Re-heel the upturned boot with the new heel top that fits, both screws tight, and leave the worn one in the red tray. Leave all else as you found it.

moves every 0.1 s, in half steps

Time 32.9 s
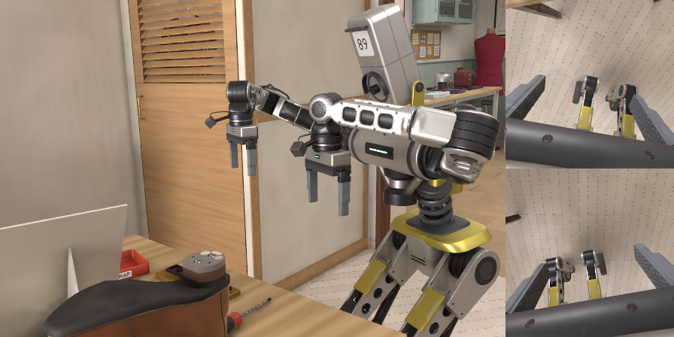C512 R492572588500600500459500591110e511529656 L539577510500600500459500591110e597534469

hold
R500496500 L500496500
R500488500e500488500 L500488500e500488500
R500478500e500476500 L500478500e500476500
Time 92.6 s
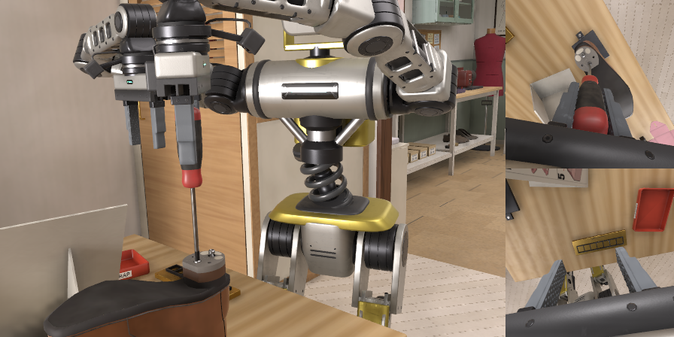C512 R451533474500600500428500569066e414490535 L480526401500600500494500400029e543484433

L500504500500380500500
L500504500500382500500
L498504501500382500500e499490507
L498504501500382500500
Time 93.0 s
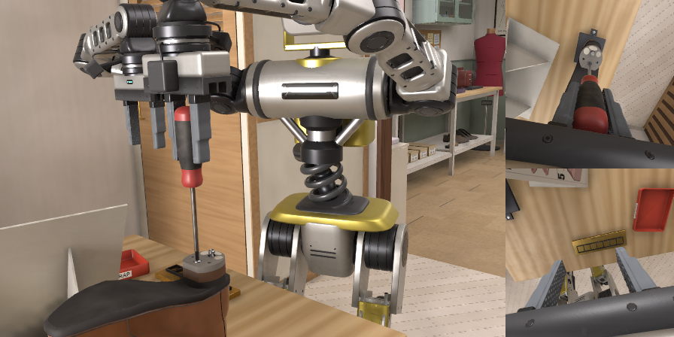C512 R451533474500600500428500569066e414490535 L480526401500600500581500441029e543483434

L498504501500382500500
L498504501500380500500
L497504499500380500500
L497504499500382500500
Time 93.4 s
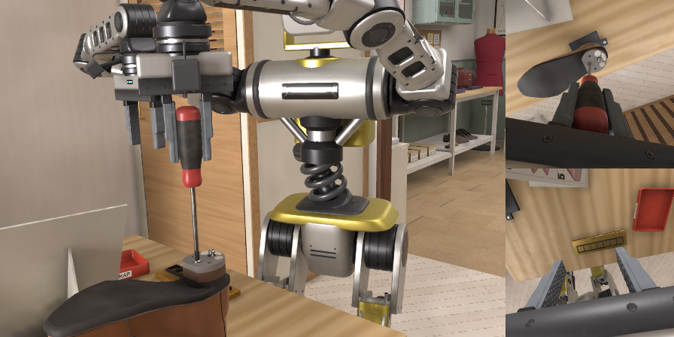C512 R451533474500600500428500569066e414490535 L479526401500600500597500526029e543481435

L499504498500382500500
L500504500500382500500
L500504500500382500500
L499504498500382500500
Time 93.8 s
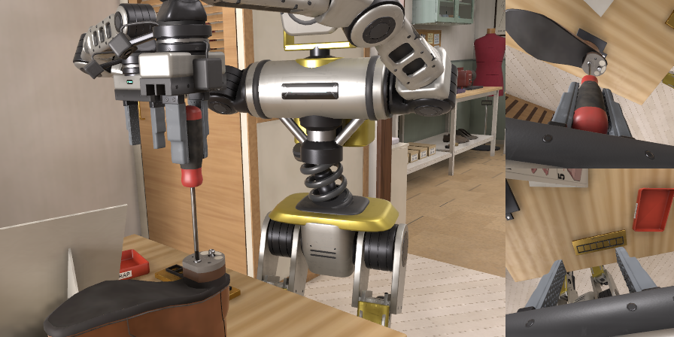C512 R451533474500600500428500569066e414490535 L479526401499600500542500591029e543480435

L499504498500390500500
L500504500500430500500
L500504500500474500500
hold
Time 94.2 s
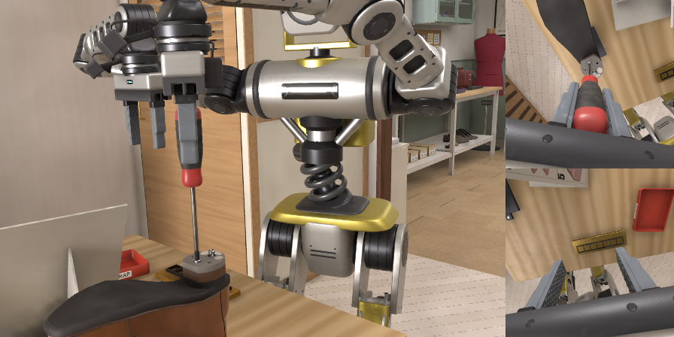C512 R451533474500600500428500569066e414490535 L479526401499600500491500600029e542479436

hold
L500498500502520499500
L498492501502546499500
L498492501500578500500
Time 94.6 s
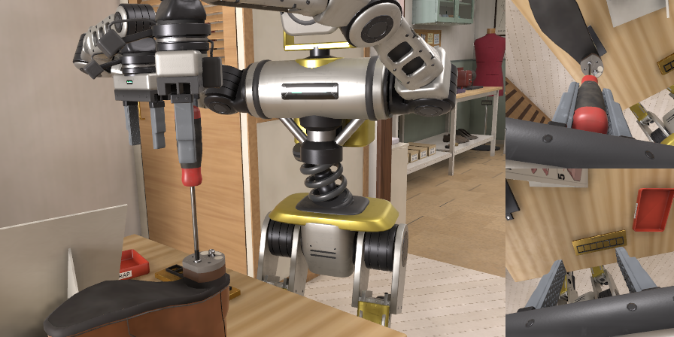C512 R451533474500600500428500569066e414490535 L479526401500600501508499600029e542480436

L500496500498604501500e501496502
L502498499500616500500
L501498502500618500500
L501500502500616500500
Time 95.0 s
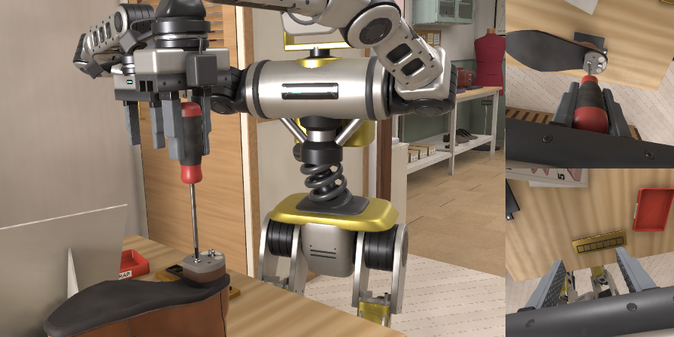C512 R451533474500600500428500569066e414490535 L479525401500600501579500561029e542481436

L502500499500616500500
L502500499500618500500
L500500500498618501500
L500500500498618501500
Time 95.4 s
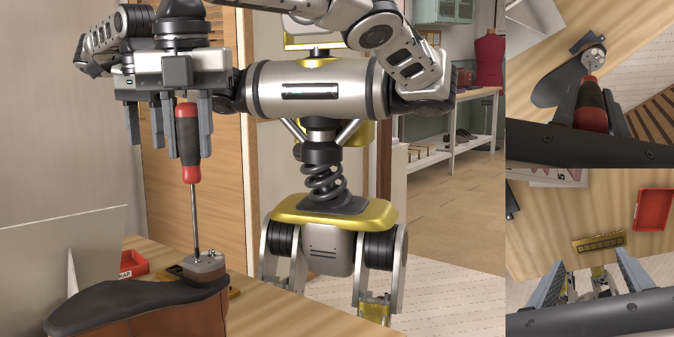C512 R451533474500600500428500569066e414490535 L479525401500600500597500476029e543482434

L500498500500618500500
L500498500500616500500
L500500500500616500500
L501500497500618500500
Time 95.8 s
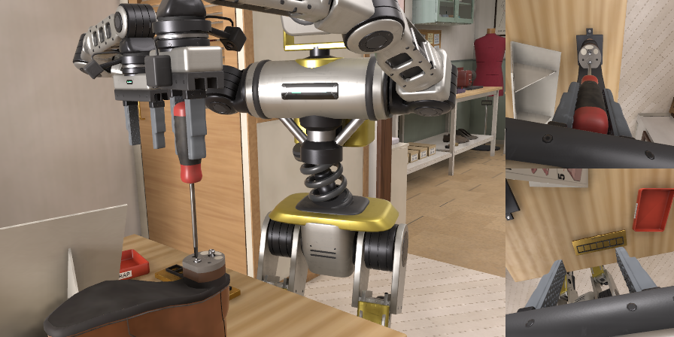C512 R451533474500600500428500569066e414490535 L479525401500600500543500410029e543483433

L499500498500618500500
L500500500500618500500
L500500500499618498500
L500500500500616500500
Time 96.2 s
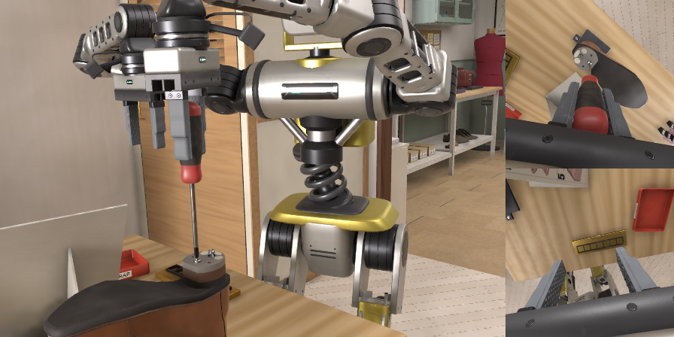C512 R451533474500600500428500569066e414490535 L480525401500600500456500410029e543485433

L498500501500616500500e498498501
L499500498500618500500
L500500500500614500500
L500506500500588500500
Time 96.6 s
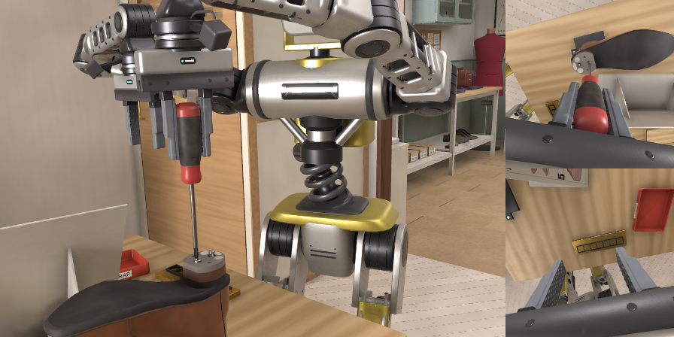C512 R451533474500600500428500569066e414490535 L479525401500600500403500477029e543485432

L500510500500552500500
L500508500500482500500
L500504500500418500500
L500504500500388500500
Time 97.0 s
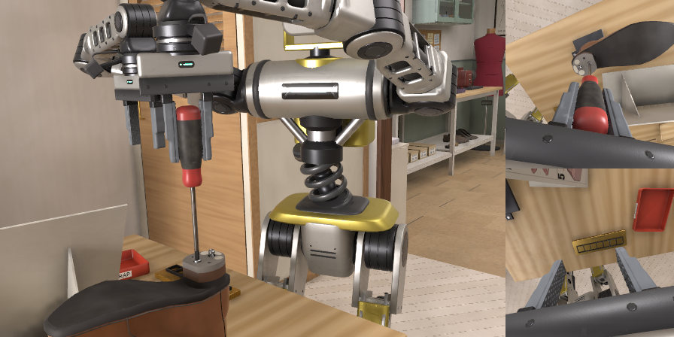C512 R451533474500600500428500569066e414490535 L480526401500600500405500470029e543485432

L500504500500382500500
L498504501500382500500
L498504501500382500500
L498504501500382500500
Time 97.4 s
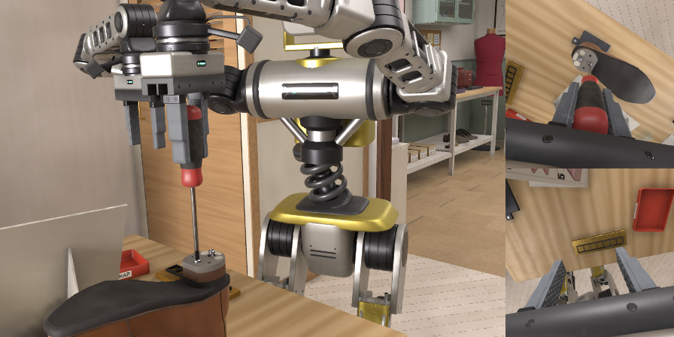C512 R451533474500600500428500569066e414490535 L480526401500600500462500407029e543485432

L500504500500380500500e500490504
L500504500500380500500
L498504501500382500500
L498504501500382500500
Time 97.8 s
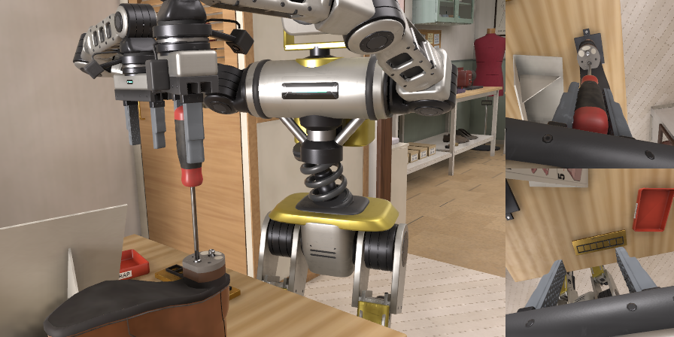C512 R451533474500600500428500569066e414490535 L480526401500600500538500407029e543483433

L498504501500382500500
L498504501500382500500
L498504501500380500500
L500504500500380500500
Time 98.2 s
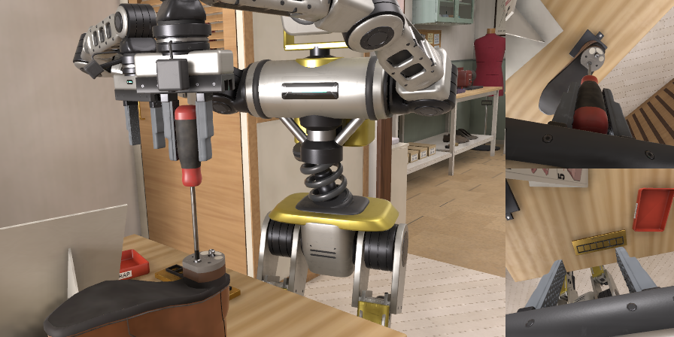C512 R451533474500600500428500569066e414490535 L479526401500600500598500481029e543482434

L498504501500382500500
L497504499500382500500
L497504499500382500500e494492510
L499504498500382500500
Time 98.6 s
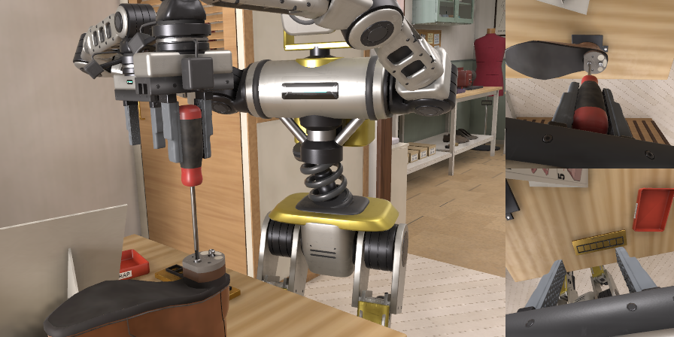C512 R451533474500600500428500569066e414490535 L479526401500600500577500564029e542481435

L500504500500380500500
L500504500500380500500
L499504498500390500500
L499504498500430500500
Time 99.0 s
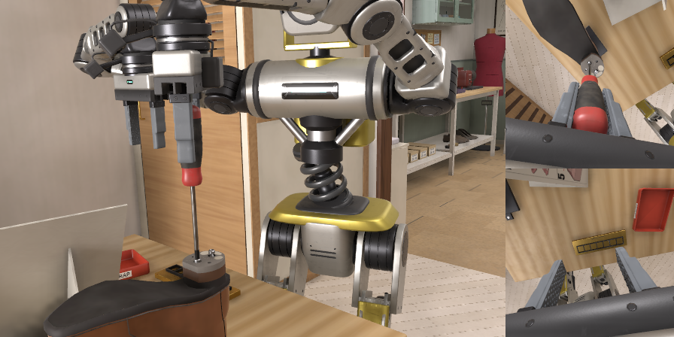C512 R451533474500600500428500569066e414490535 L479526401499600500502500600029e542479436

hold
hold
hold
L500498500500520500500
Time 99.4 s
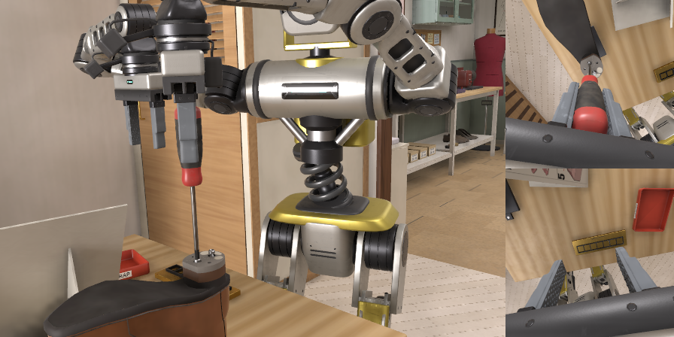C512 R451533474500600500428500569066e414490535 L479526401499600500491500600029e542479437

L500492500500546500500
L500492500500578500500
L498496501500604500500
L500498500500614500500
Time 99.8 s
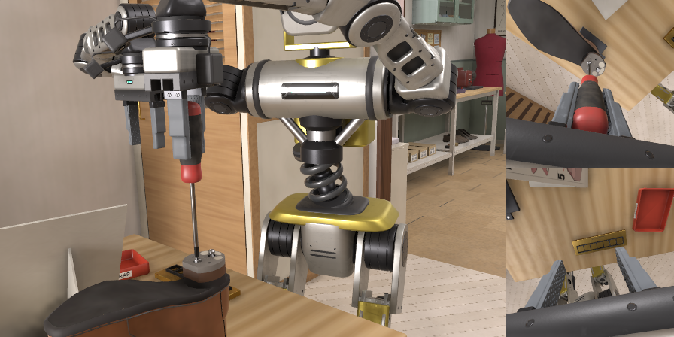C512 R451533474500600500428500569066e414490535 L479525401500600500545500589029e542480436

L501498502500616500500
L501500502500618500500
L500500500500618500500
L501500497500618500500
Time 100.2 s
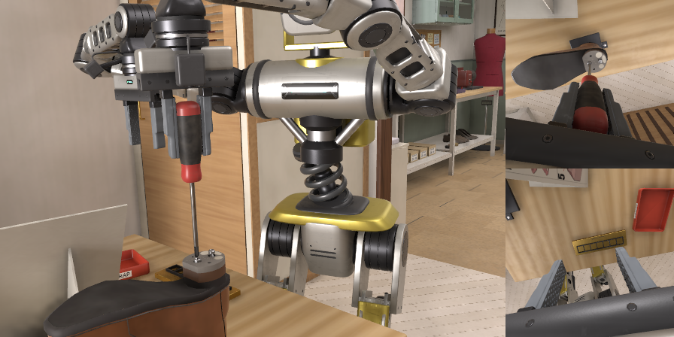C512 R451533474500600500428500569066e414490535 L479525401500600501598500521029e542482435

L502500499500618500500e501498502
L500500500498616501500
L500498500498616501500
L500498500500618500500
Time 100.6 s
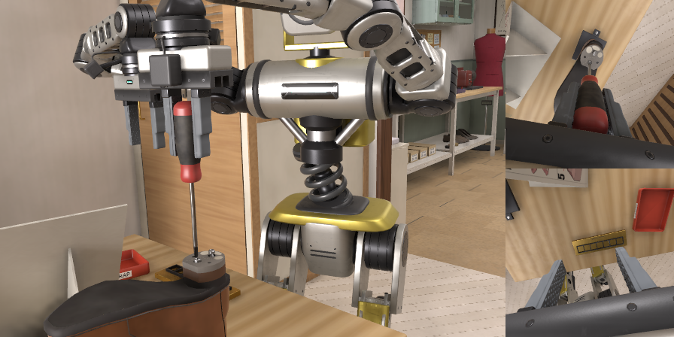C512 R451533474500600500428500569066e414490535 L479525401500600500578500437029e542482434

L500500500500618500500
L500500500500618500500
L500500500500618500500
L500500500500616500500
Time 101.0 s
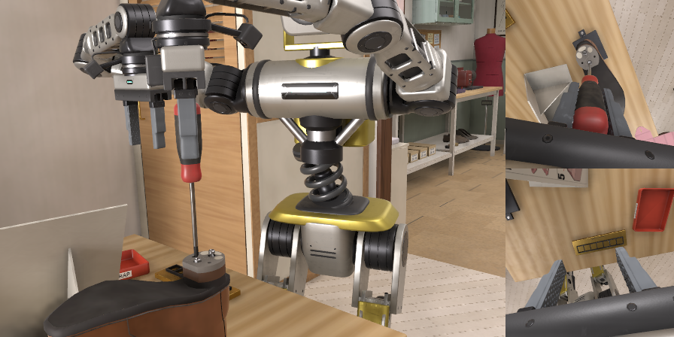C512 R451533474500600500428500569066e414490535 L479525401500600500510500401029e543483433

L500500500500616500500
L500500500500618500500
L499500498499618498500
L499500498499618498500
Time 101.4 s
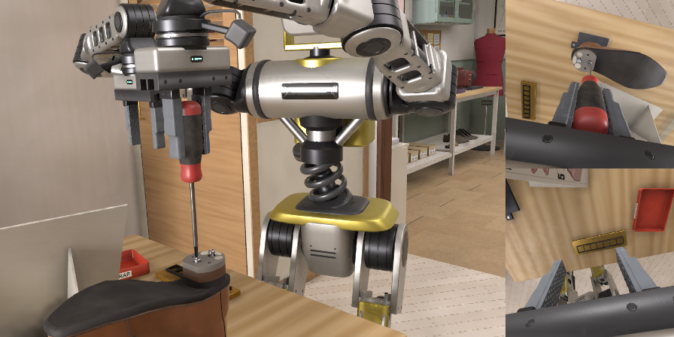C512 R451533474500600500428500569066e414490535 L479525401500600500429500430029e542485433

L500500500500612500500
L500506500500588500500
L500510500500552500500
L500508500500482500500
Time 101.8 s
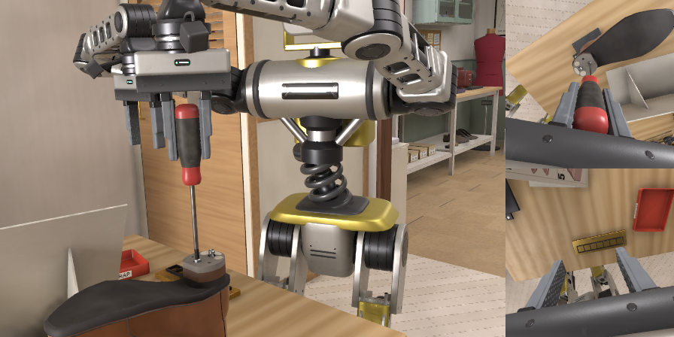C512 R451533474500600500428500569066e414490535 L479526401500600499400500498029e543486432

L500504500500418500500
L500504500500390500500e498492505
L500504500500382500500
L500504500500382500500
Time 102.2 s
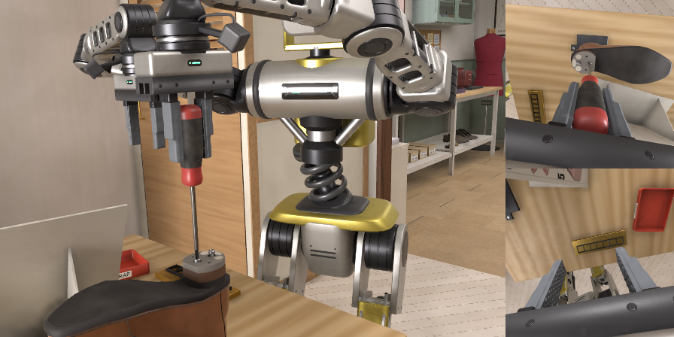C512 R451533474500600500428500569066e414490535 L480526401500600500427500432029e543484433

L498504501500382500500
L498504501500382500500
L498504501500382500500
L500504500500382500500
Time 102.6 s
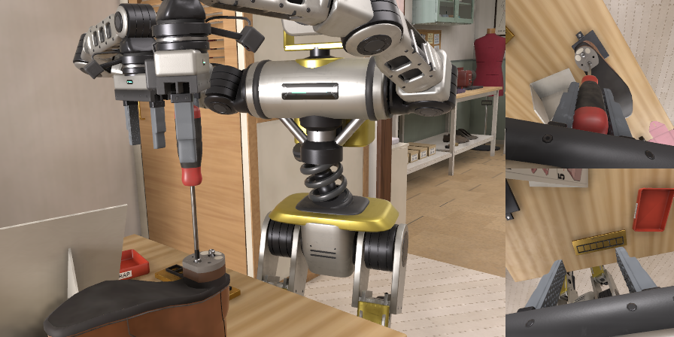C512 R451533474500600500428500569066e414490535 L480526401501600500506500400029e542484433

L500504500500382500500
L498504501500382500500
L498504501500382500500e501488506
L498504501500382500500
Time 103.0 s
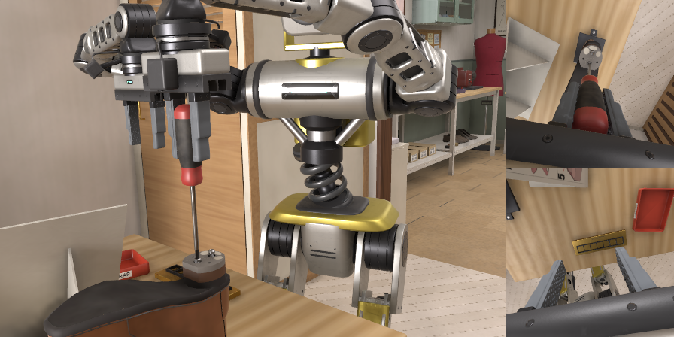C512 R451533474500600500428500569066e414490535 L480526401500600500581500441029e542482434

L498504501500382500500
L498504501500384500500
L498504501500384500500
L497504499500382500500
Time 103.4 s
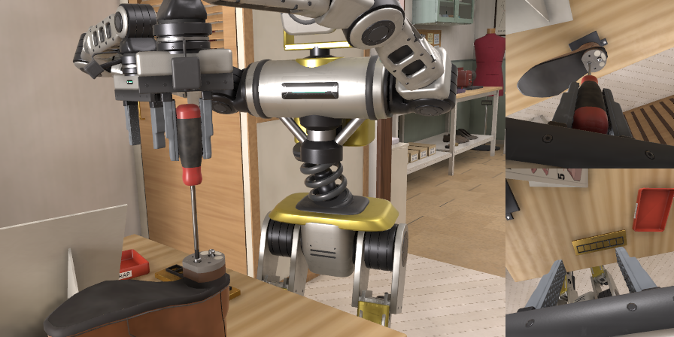C512 R451533474500600500428500569066e414490535 L479526401500600500597500526029e543481435

L497504499500382500500
L497504499500382500500
L499504498500384500500
L499504498500384500500
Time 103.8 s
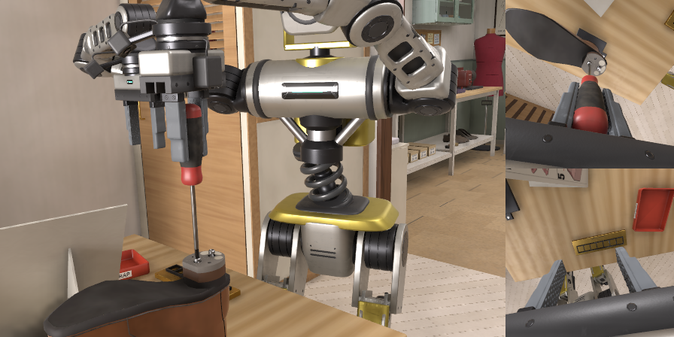C512 R451533474500600500428500569066e414490535 L479526401499600500541500591029e542480436

L499504498500390500500
L500504500500432500500
L500504500500476500500
hold
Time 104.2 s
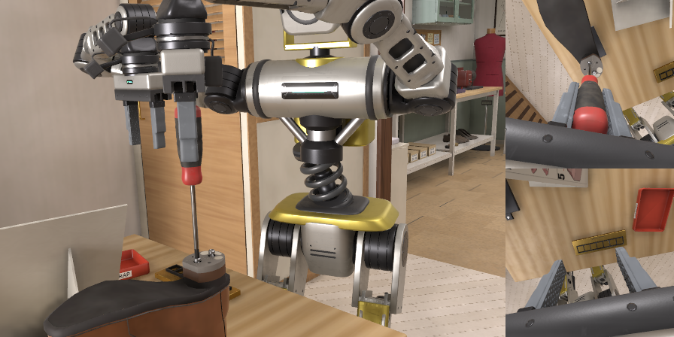C512 R451533474500600500428500569066e414490535 L479526401499600500490500600029e542479436

hold
L500498500500522500500
L500492500500548500500
L500492500500580500500
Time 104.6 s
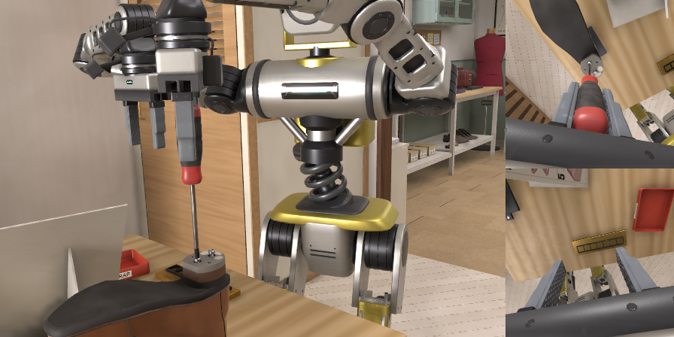C512 R451533474500600500428500569066e414490535 L479525401499600500502500600029e542479436

L498496501500604500500
L500498500499614498500
L500498500499618498500
L500500500500618500500
